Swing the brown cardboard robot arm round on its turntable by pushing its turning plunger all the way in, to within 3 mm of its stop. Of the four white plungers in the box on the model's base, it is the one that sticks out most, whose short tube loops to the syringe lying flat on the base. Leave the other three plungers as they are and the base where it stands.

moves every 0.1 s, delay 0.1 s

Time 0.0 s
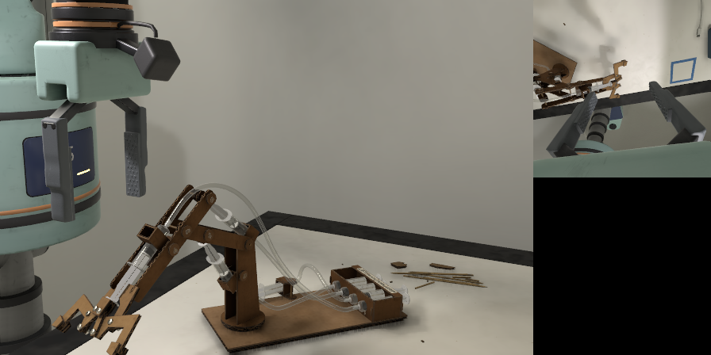C513 R466536374500600500456500410080e432406428

hold
R504497504500501500500
R512492510499503501496
R524488520499507502500
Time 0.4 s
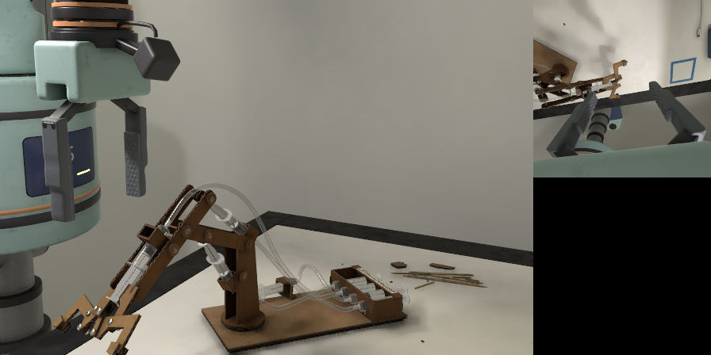C513 R466536374500600500455500410080e432406428

R537487530498510502500
R547491537497512503500
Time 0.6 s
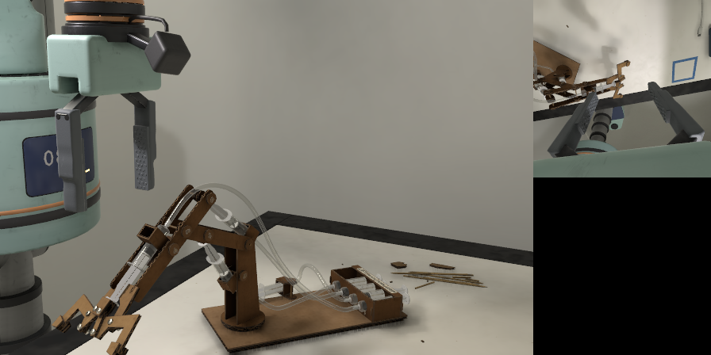C513 R468535375500600500454500411076e434405431

R552496541497513503494
R553502542497513503500
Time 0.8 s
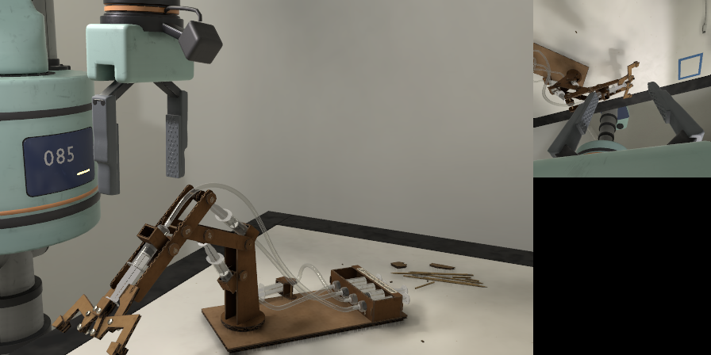C513 R476532382498600498448497415076e439403436

R553506543497513503500
R553510542497513503500
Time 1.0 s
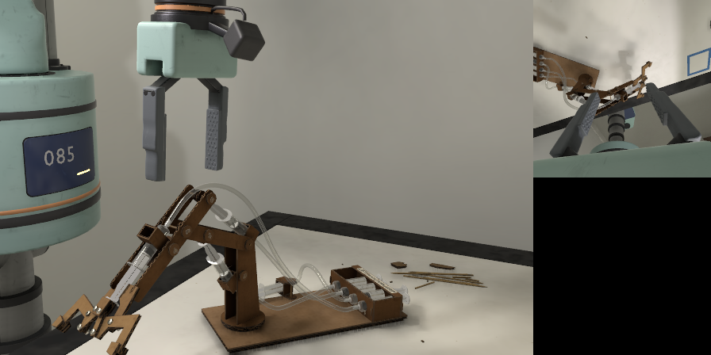C513 R484532388496600497441495419070e446404441

R553513542497513503494
R552516542497513503500
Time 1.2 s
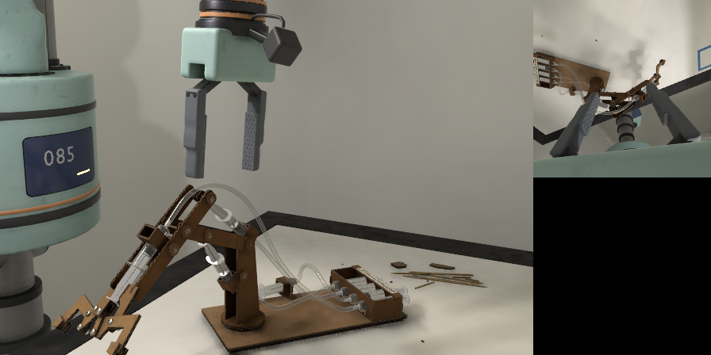C513 R493534395494600496436493424070e453405446

R551519542497514503494
R550521542497514503500
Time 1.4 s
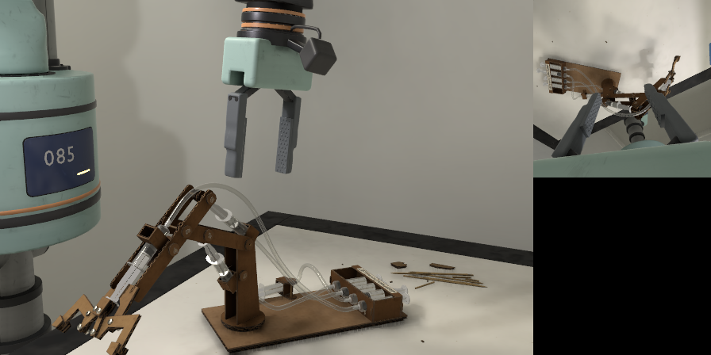C513 R501536402492600494431490429064e459409451

R550524541497514503500
R549526540497513503500
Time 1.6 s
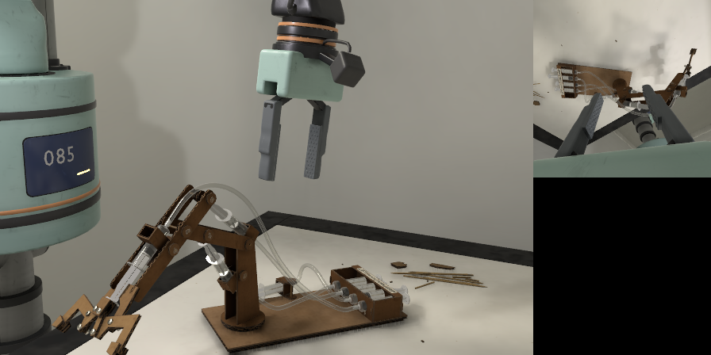C513 R507539407490599494427488433058e466413457

R548529540497513503500
R547531539497513503500
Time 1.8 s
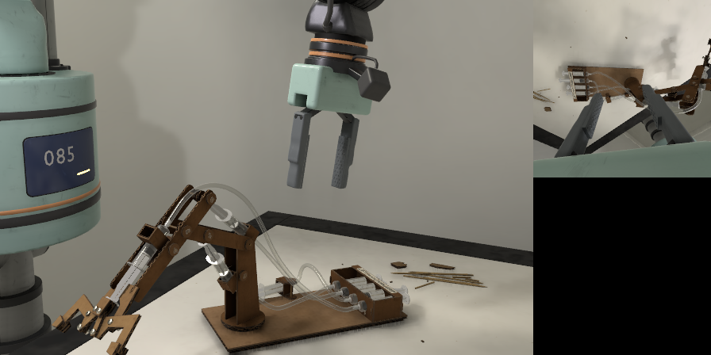C513 R515542413488599493422486439058e472418461

R546534538497513503500
R544538537497513502500
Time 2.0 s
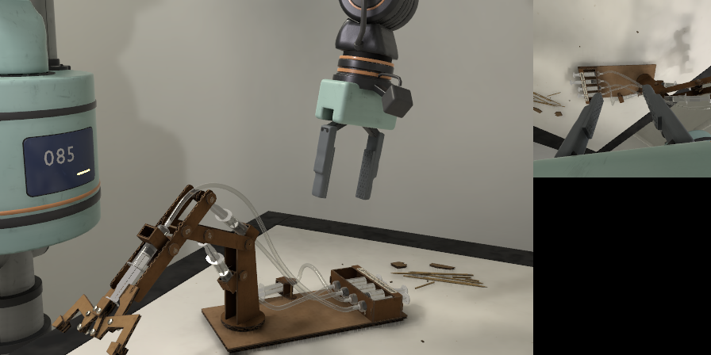C513 R525548421485599492417483447058e478425466

R542541536497513502500
R536542532498511502500
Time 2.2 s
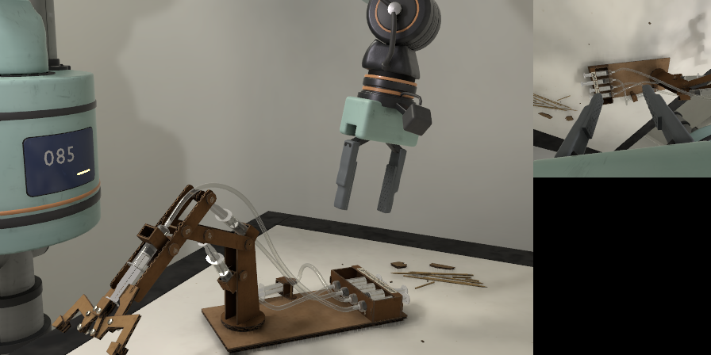C513 R531553426483598492414481452058e483433470

R530540527498508502500
R522535520499505501500
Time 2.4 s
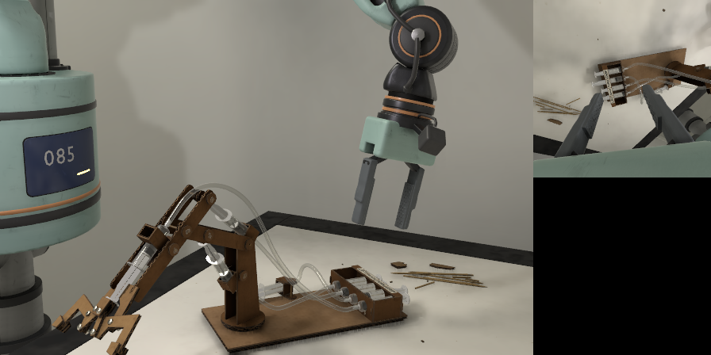C513 R539561433480598492411479460058e487442473

R516529515
R510520509
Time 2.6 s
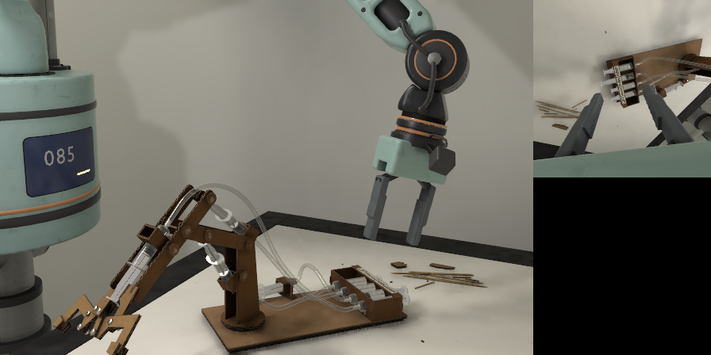C513 R543567437479597492410477463058e490450475

hold
hold
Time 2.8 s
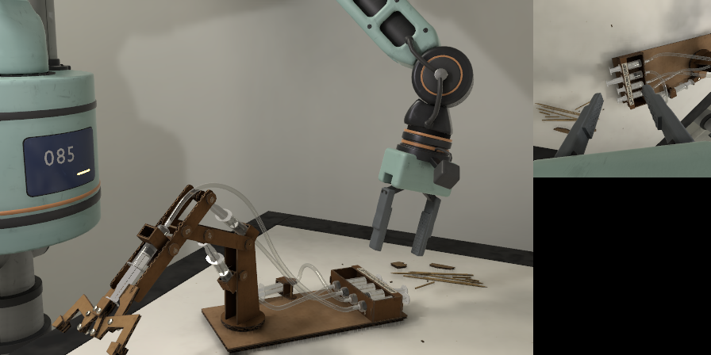C513 R545571438479597492409477464058e491455476

hold
hold
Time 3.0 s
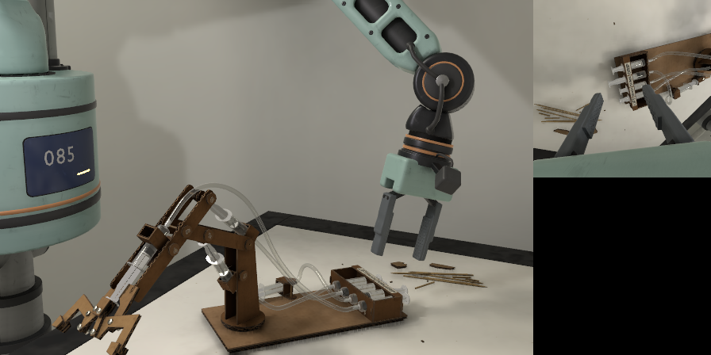C513 R545572439479597492409477464058e491456476

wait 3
R499499500
hold
hold
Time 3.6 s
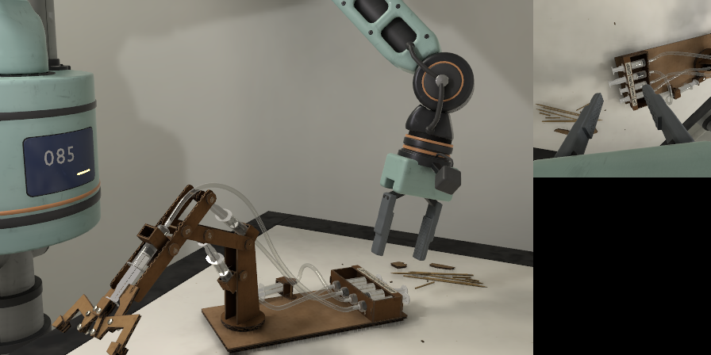C513 R546572439479597492409478464058e491455476

hold
R499509500
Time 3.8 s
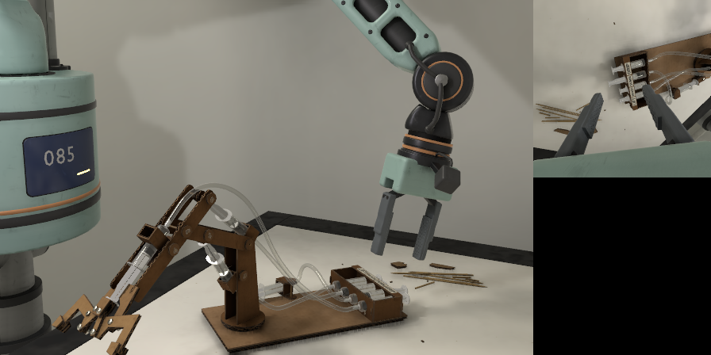C513 R545572439479597492409478464058e491455476

R497518499
R496525499
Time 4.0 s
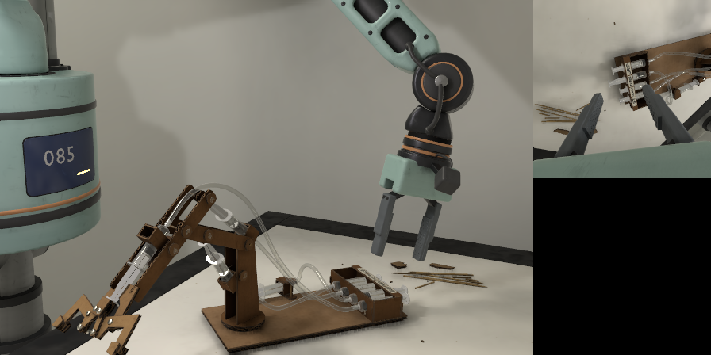C513 R545573439479597492409478464058e491456476

R496525498
R496522499
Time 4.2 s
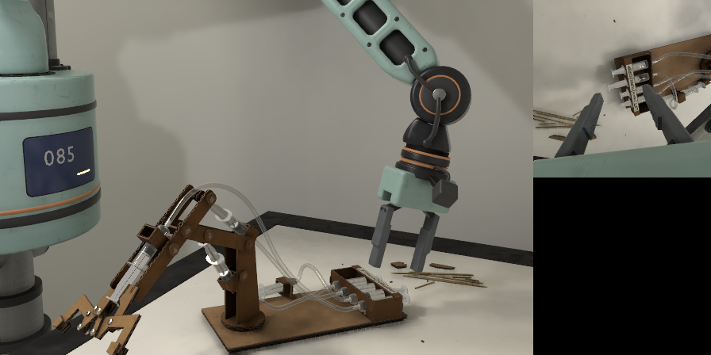C513 R545577439479597492409477464058e491458475

R496518498
R497514499500499500500
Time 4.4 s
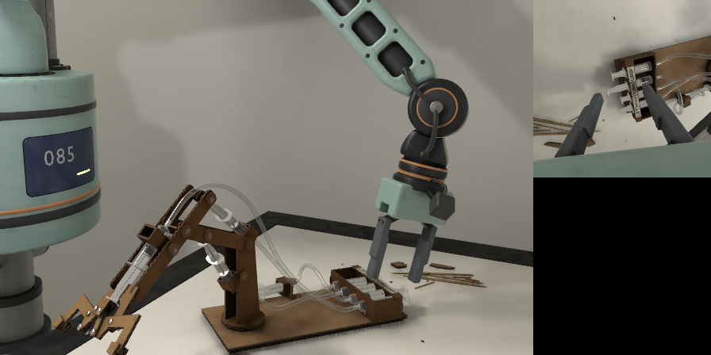C513 R544581438479597492409478464058e491461475

R498509499500499500490
R498506499500499501500
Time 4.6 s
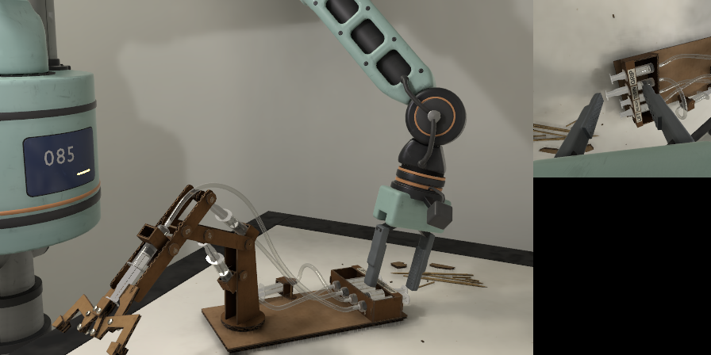C513 R544583438479597492409477464058e491463474

R497504499499500502486
R496502499499500503500
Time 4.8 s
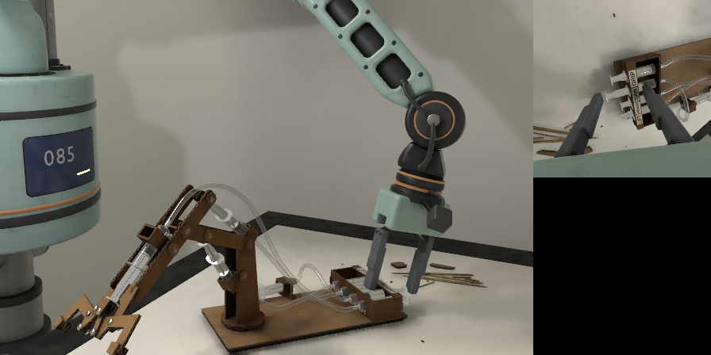C513 R543585438479597492410477463058e492464474

R496501499498500503482
R496500499498500504500
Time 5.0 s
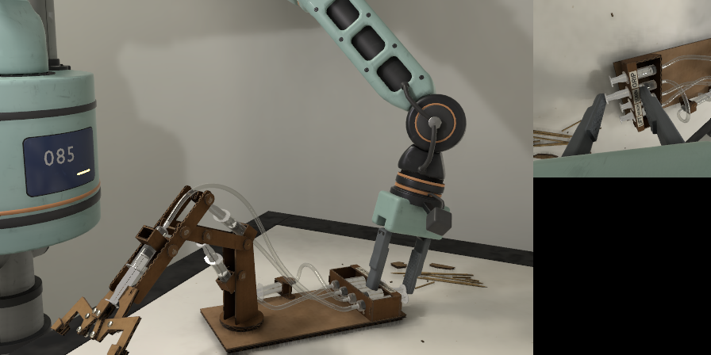C513 R543585438477597491410475464043e492465474

R496501498498500504496
R495501498498500505500
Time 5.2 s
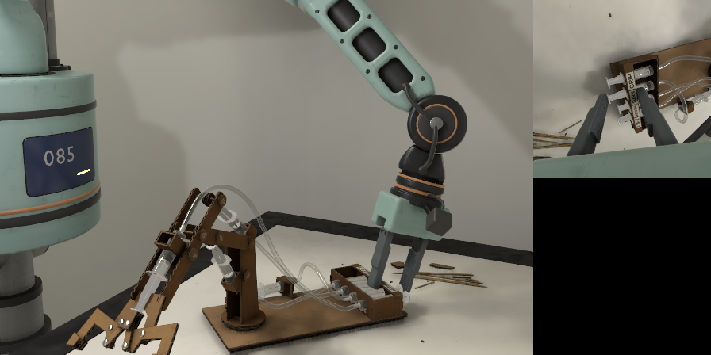C513 R542585438476596490411474464041e492466475

R495501498498500505494
R495500498498500506500
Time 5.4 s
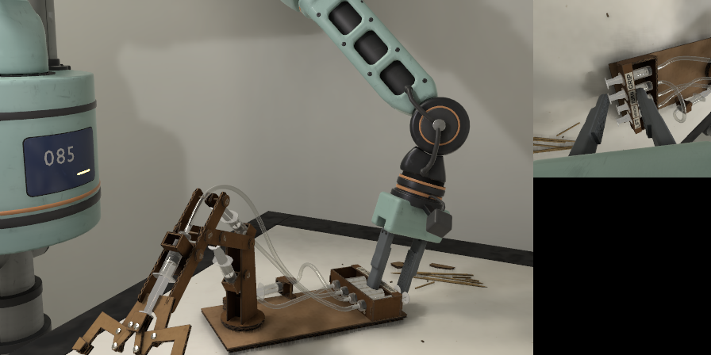C513 R541586437473596489411470464036e492468475

R496500499497500506500
hold
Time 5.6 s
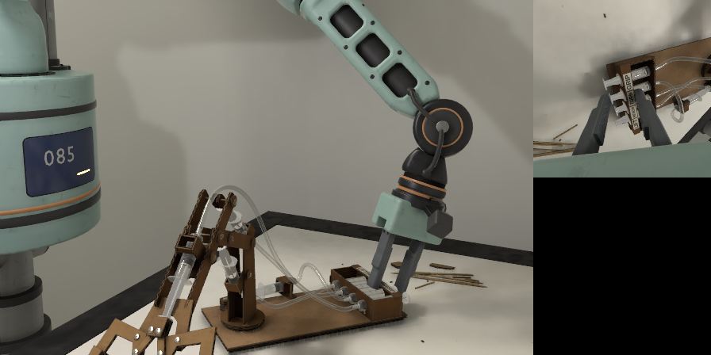C513 R541586437470594488412467465034e492469476

hold
hold
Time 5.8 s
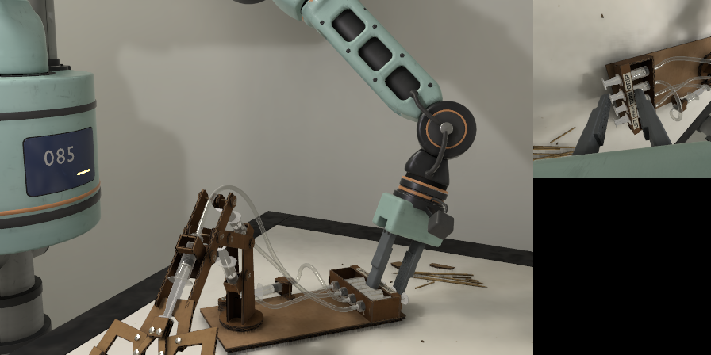C513 R540586437467594487413465465033e492471476

R499500500500500501496
hold
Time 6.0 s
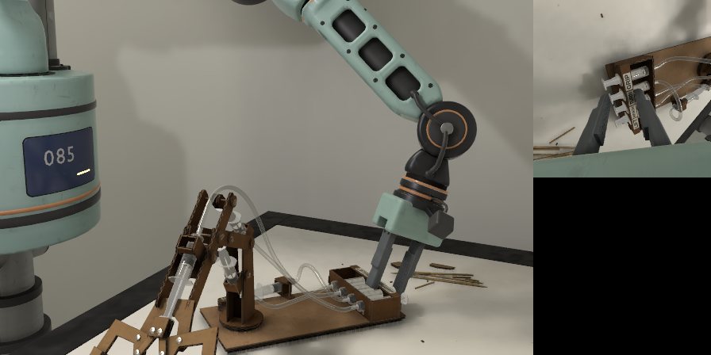C513 R540586437467593486413464465033e492472476

hold
hold
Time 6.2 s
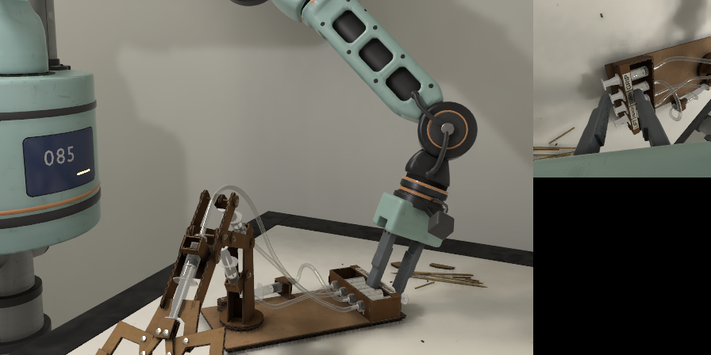C513 R540586437466593486414464465031e492472476

hold
R500499500500500500495
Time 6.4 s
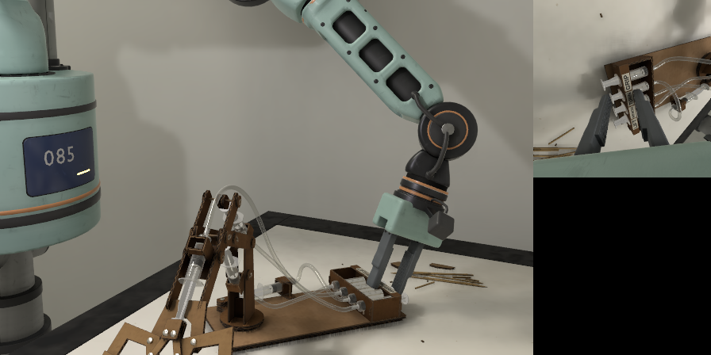C513 R540586437466593486414464465031e492472476

hold
hold
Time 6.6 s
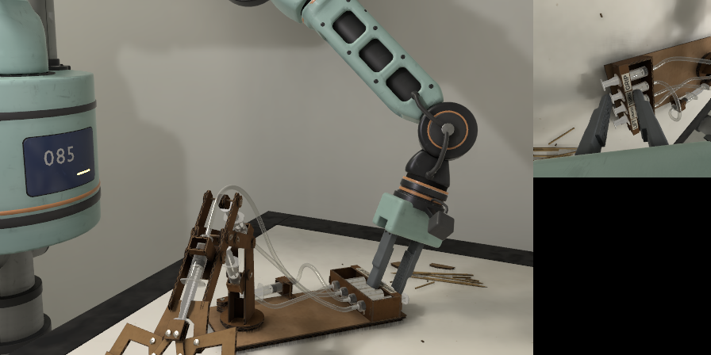C513 R540586437466593486414464465030e492472476

hold
R500499500500500500510
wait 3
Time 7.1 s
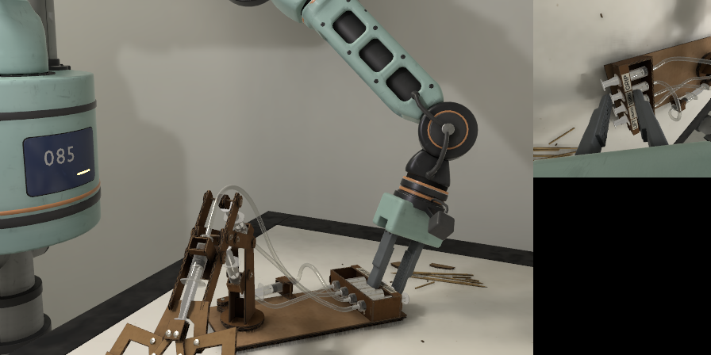C513 R540586437466593486414464465030e492472476

hold
hold
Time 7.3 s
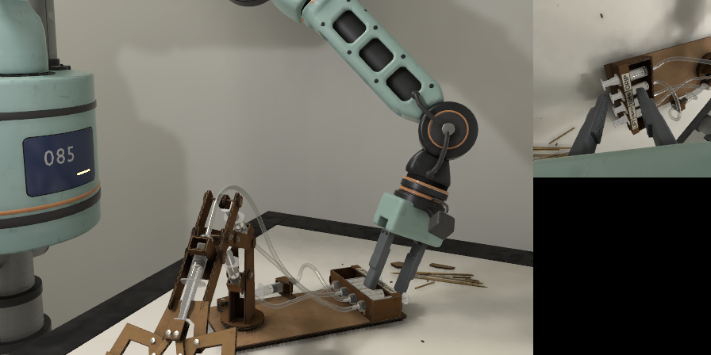C513 R540586437466593486414464465040e492472476

R501495501
R504487502
R507474505500500500520
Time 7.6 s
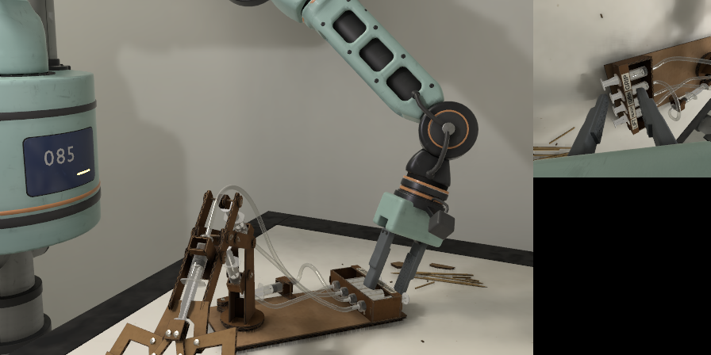C513 R540585437466593486414464465040e492472476

R509461508
R508451512
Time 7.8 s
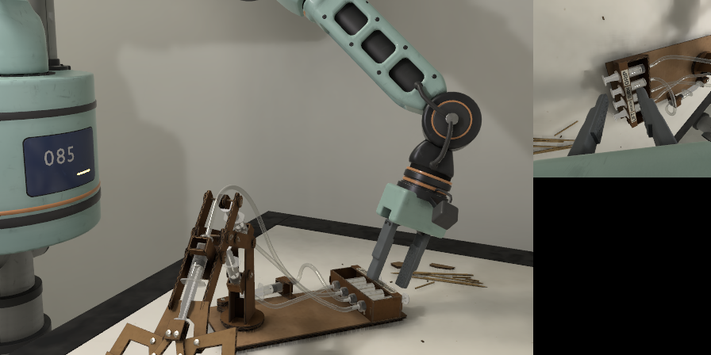C513 R542581438466593486414464465040e492470477

R506446516
R502449517
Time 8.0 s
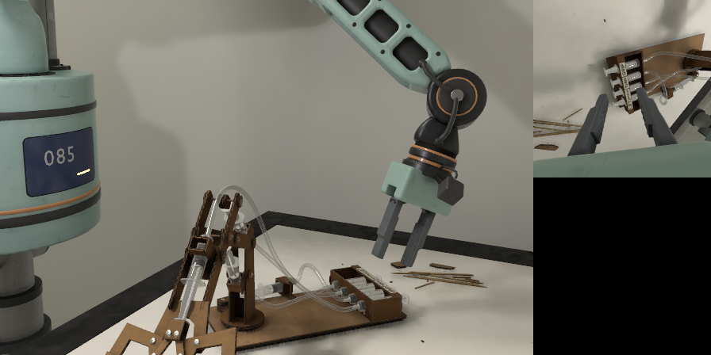C513 R543573440466593486414464465046e492465478

R499458516
R498470511
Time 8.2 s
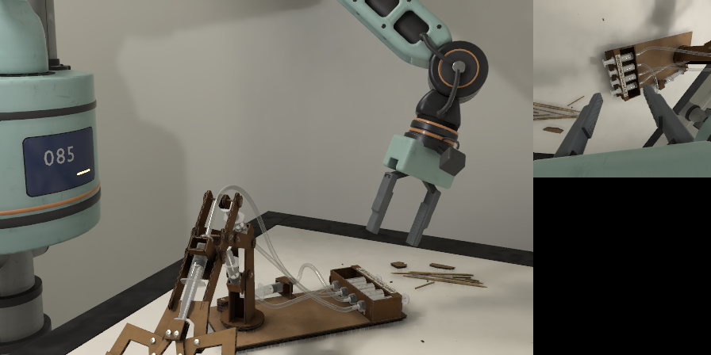C513 R544565442467593486414464465060e492458481

R498483506
hold
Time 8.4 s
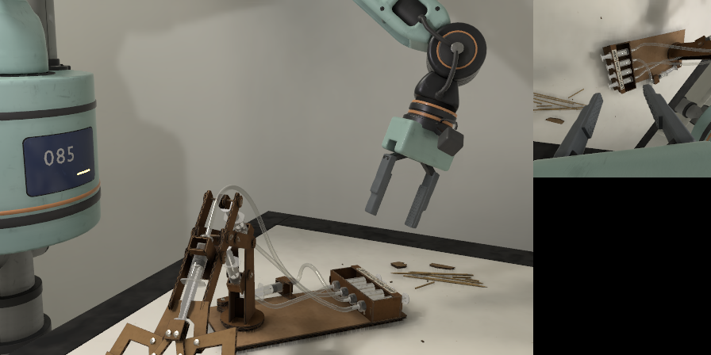C513 R543560444466593486414464465060e491452483

hold
hold
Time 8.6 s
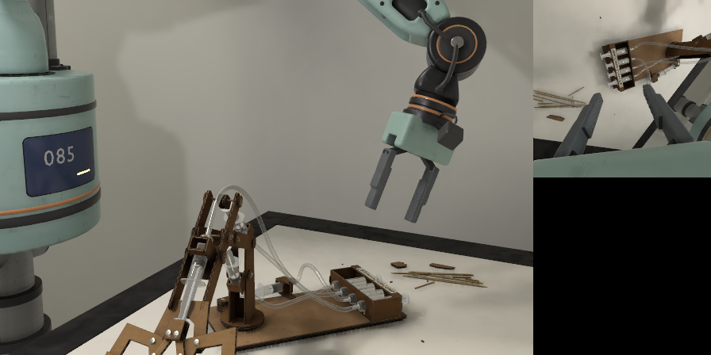C513 R543559444466593486414464465060e491451483

hold
hold
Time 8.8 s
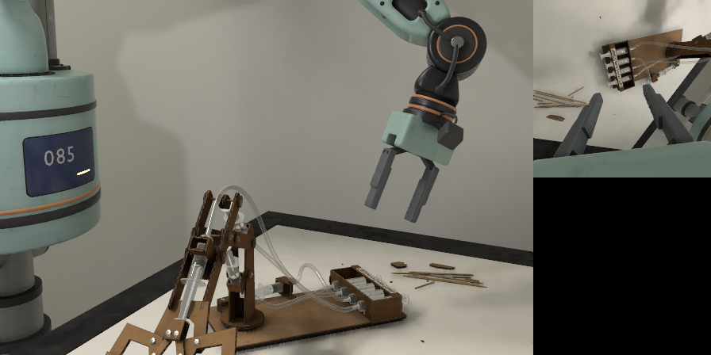C513 R543559445466593486414464465060e491451483

hold
hold
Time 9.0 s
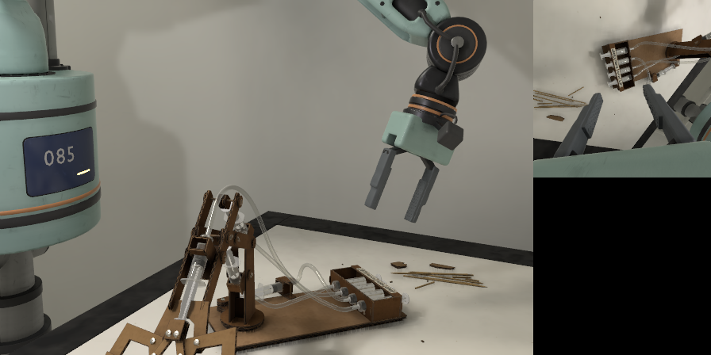C513 R543559445466593486414463465060e491451483

hold
hold
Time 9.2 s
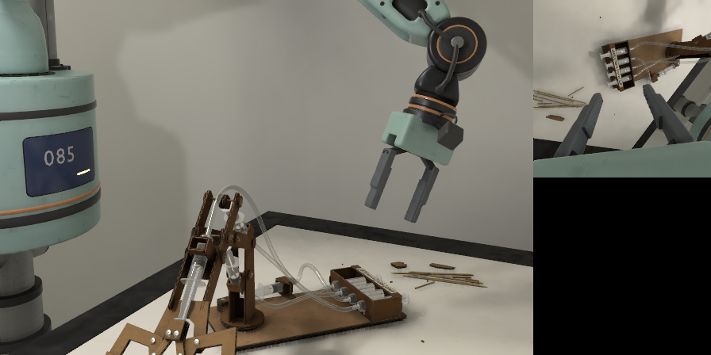C513 R543559445466593486414463465060e491451483

done
